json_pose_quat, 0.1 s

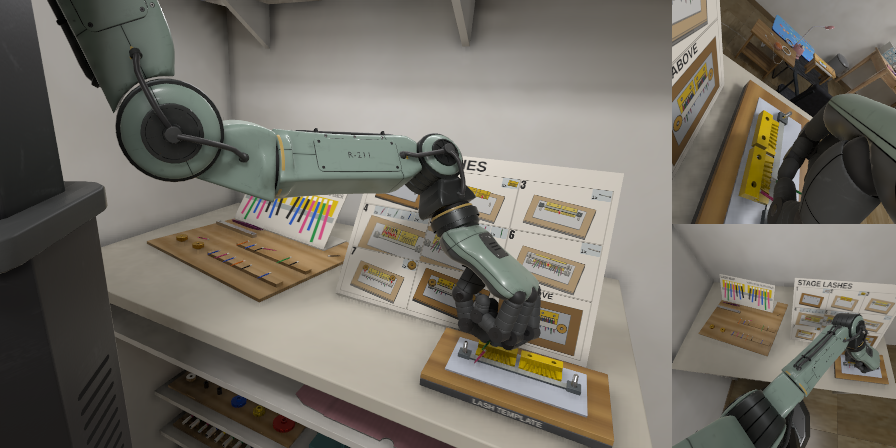R 122 -516 50, -10 10 -99, -75 -67 1, 0, tips 22 47 129, 25 64 131, 8 54 80, -13 50 71. Base. Camera -353 -259 384, 94 -8 -32, -8 -100 3
{"arm": {"position": [0.122, -0.516, 0.050], "rotation": [0.023, -0.910, 0.408, 0.066], "gripper": 0.000, "thumb": [0.022, 0.047, 0.129], "index": [0.025, 0.064, 0.131], "middle": [0.008, 0.054, 0.080], "ring": [-0.013, 0.050, 0.071]}, "base": [0.000, 0.000, 0.000]}

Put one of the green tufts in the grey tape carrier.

{"arm": {"position": [0.123, -0.516, 0.040], "rotation": [0.017, -0.910, 0.409, 0.069], "thumb": [0.023, 0.051, 0.128], "index": [0.026, 0.061, 0.129]}}
